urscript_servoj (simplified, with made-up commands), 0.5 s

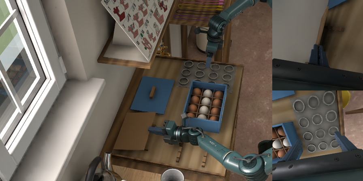R joints 114 64 -114 112 -88 80 -123, 446 -309 143, 14 -3 -99, -19 -98 0, 92. L joints 68 26 -93 74 -18 -30 14, 702 69 71, 92 -32 -24, -24 3 -97, 3. Torso joints 398. Base. Camera 513 1111 1428, 15 -68 -72, -99 -10 -11
right: servoj([1.9815, 1.1203, -1.9837, 1.9500, -1.5429, 1.3964, -2.1519])
right: rq_move(41)
left: servoj([1.1887, 0.4495, -1.6229, 1.2862, -0.3191, -0.5318, 0.2366])
left: rq_move(249)
set_torso([0.398])
set_base([0.000, 0.000, 0.0000])

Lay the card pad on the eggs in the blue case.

right: servoj([1.9810, 1.1200, -1.9838, 1.9490, -1.5428, 1.3959, -2.1526])
left: servoj([1.3380, 0.6512, -1.6840, 1.7632, -0.1080, -0.7854, 0.1095])
left: rq_move(254)
